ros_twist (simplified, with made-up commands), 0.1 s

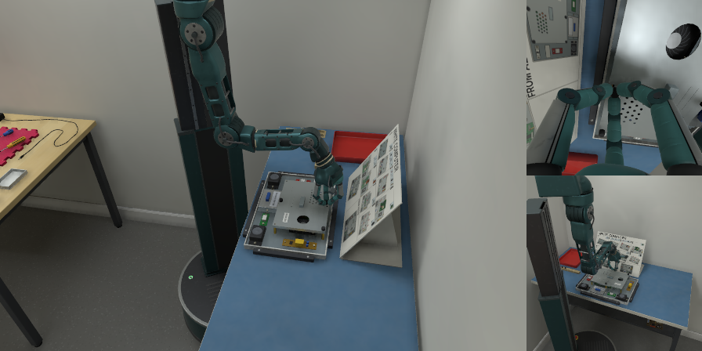R 286 317 84, 0 0 -100, -74 -67 0, 8, tips 0 -11 152, 11 6 151, -11 6 151. Base. Camera 1258 -176 1043, -76 21 -62, 30 95 -5

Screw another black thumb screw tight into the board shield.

twist: {linear: {x: 0.000, y: -0.003, z: -0.021}, angular: {x: 0.00, y: 0.00, z: 0.00}}
gripper: {position: 0.000}
thumb: {thumb_x: 0.000, thumb_y: 0.000, thumb_z: 0.000}
index: {index_x: 0.000, index_y: 0.000, index_z: 0.000}
middle: {middle_x: 0.000, middle_y: 0.000, middle_z: 0.000}
cmd_vel: {linear: {x: 0.000, y: 0.000}, angular: {z: 0.00}}
